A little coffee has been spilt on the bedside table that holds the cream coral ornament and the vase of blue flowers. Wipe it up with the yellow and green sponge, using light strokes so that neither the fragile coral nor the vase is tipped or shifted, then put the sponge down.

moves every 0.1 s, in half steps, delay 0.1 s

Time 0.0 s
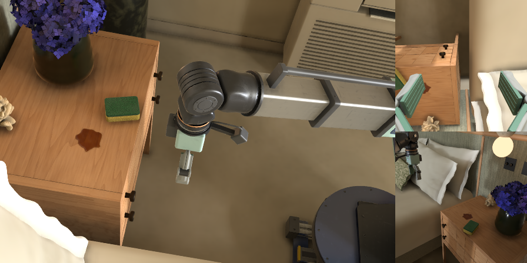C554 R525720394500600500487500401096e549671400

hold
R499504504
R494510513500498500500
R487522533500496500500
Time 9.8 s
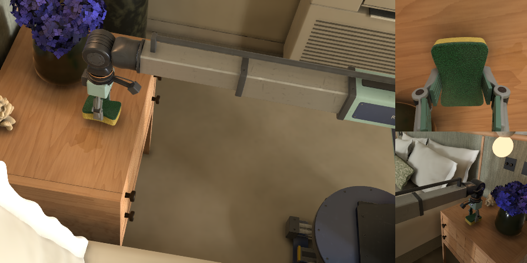C554 R474781472500600500479500402051e499724468

R546488521500472500500
R548498522500468500500
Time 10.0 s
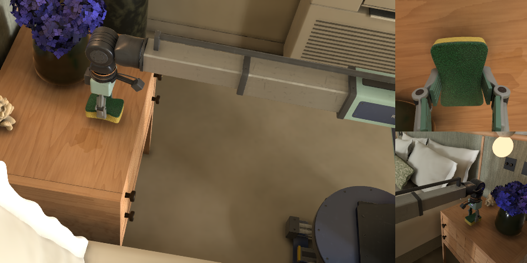C554 R477780474500600500487500401051e503722470

R542508521500470500500
R533530517500470500500
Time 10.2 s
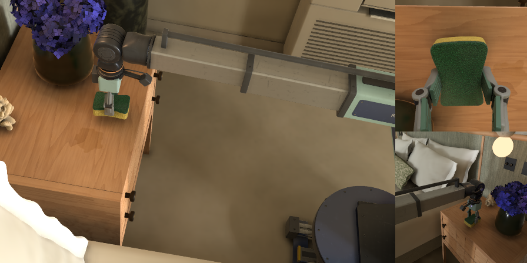C554 R482779476500600500497500400051e507722472

R527544514500470500500
R520546509500474500500
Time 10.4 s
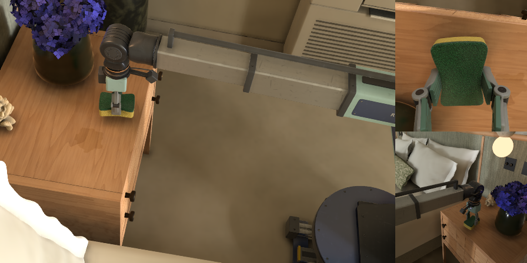C554 R484781477500600500504500400051e509724472

R513536506500482500500
R507522503500490500500
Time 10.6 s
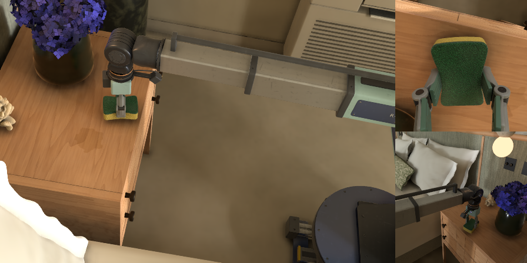C554 R486785478500600500513500401051e511728473

R502508502
hold
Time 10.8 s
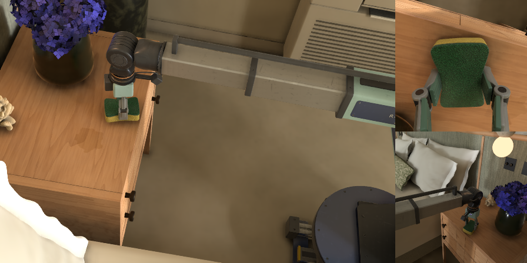C554 R487788478500600500517500401051e512730474

hold
R500502500500500500540
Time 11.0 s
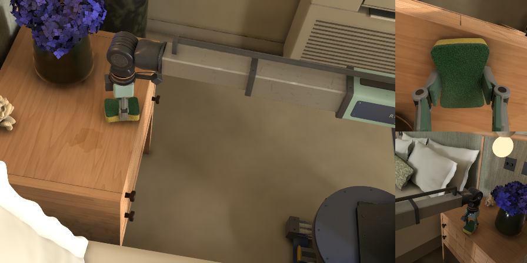C554 R487788478500600500517500401051e512730474

R500502500500500500540
R500502500500500500540
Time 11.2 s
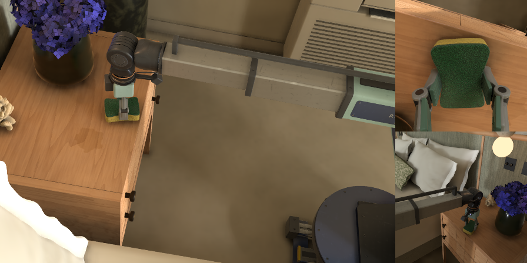C554 R487788478500600500517500401051e512730474

R500502500500500500540
hold
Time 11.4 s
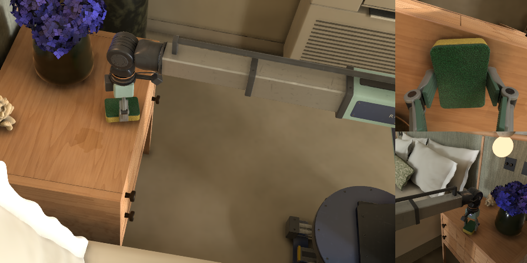C554 R487788478500600500517500402074e512730474

hold
R500494500
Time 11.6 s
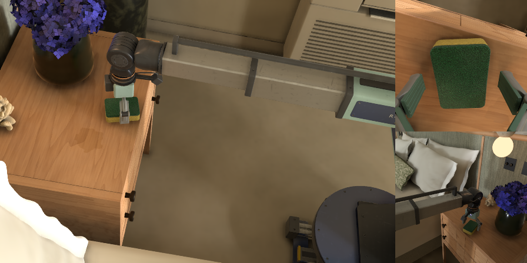C554 R487788478500600500517500402096e512730474

R500486500
R500470500
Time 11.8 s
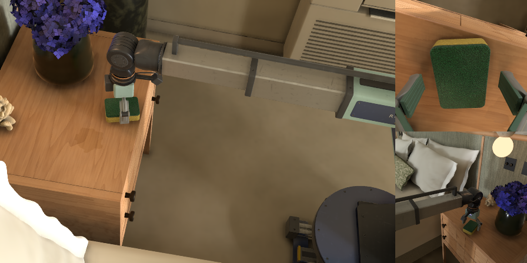C554 R487788478500600500517500402096e512729474

R500452500
R508434499
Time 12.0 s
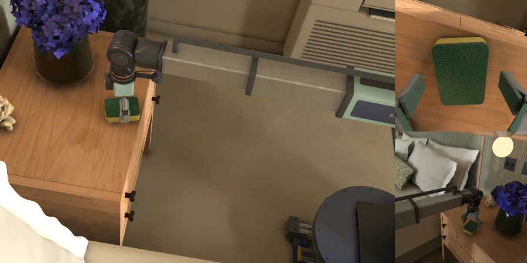C554 R487785478500600500517500402096e512726474

R520420497
R537416492
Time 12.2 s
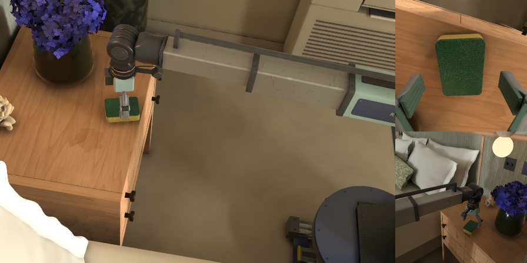C554 R487780478500600500517500402096e512723474

R557420488
R567432487
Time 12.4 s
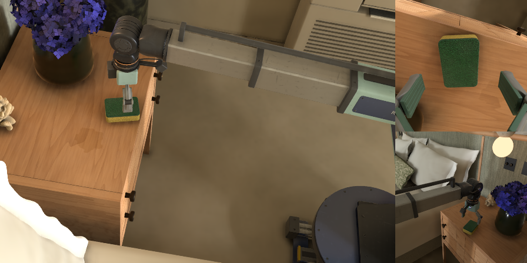C554 R490773478500600500517500402096e515716473

R567444487
R553458491
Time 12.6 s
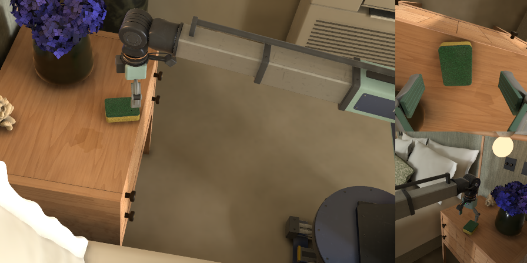C554 R496766476499600500517500402096e521710472

R537472494
R520484497
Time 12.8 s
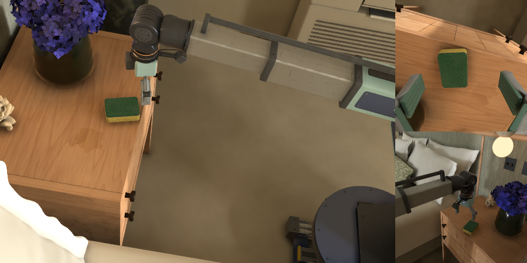C554 R502762475499600500517500402096e526707471

R510492498
hold
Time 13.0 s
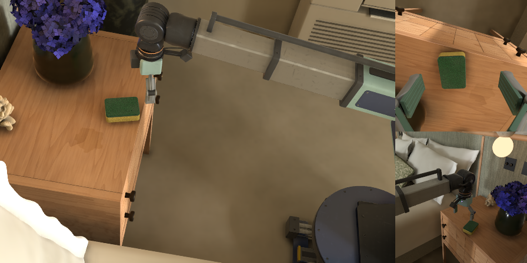C554 R504760475499600500517500402096e529705470

R500500500
hold
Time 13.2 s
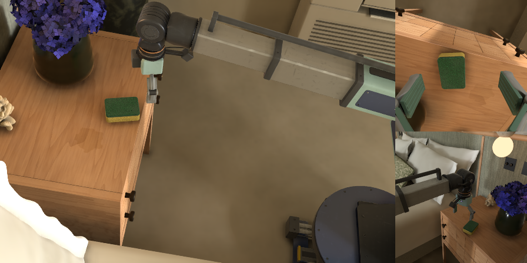C554 R504759475500600500517500402096e529705470

hold
hold
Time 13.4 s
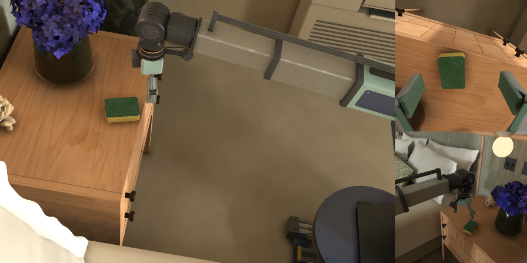C554 R504759475500600500517500402096e529705470

hold
hold
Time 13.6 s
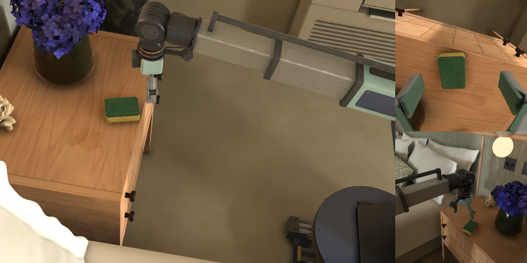C554 R504759475500600500517500402096e529705470

hold
hold
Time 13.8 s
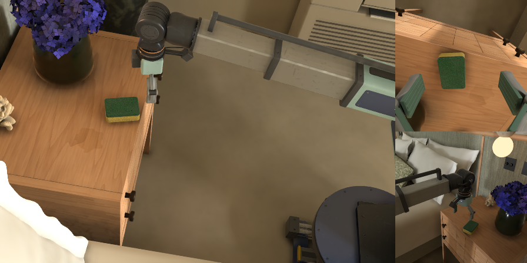C554 R504759475500600500517500402096e529705470

hold
hold
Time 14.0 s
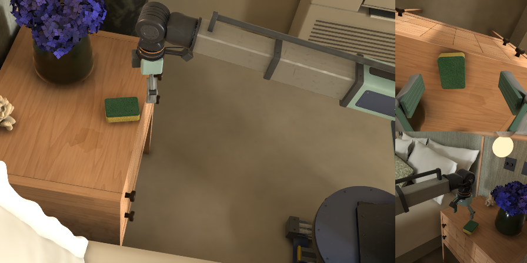C554 R504759475500600500517500402096e529705470

hold
hold
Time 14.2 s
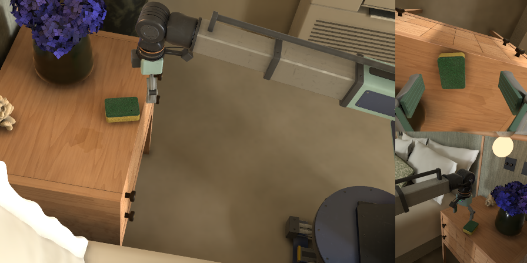C554 R504759475500600500517500402096e529705470

hold
hold
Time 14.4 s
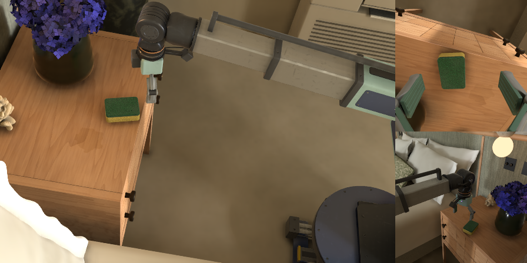C554 R504759475500600500517500402096e529705470

hold
hold
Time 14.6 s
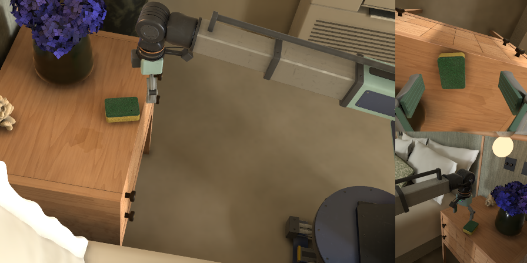C554 R504759475500600500517500402096e529705470

done
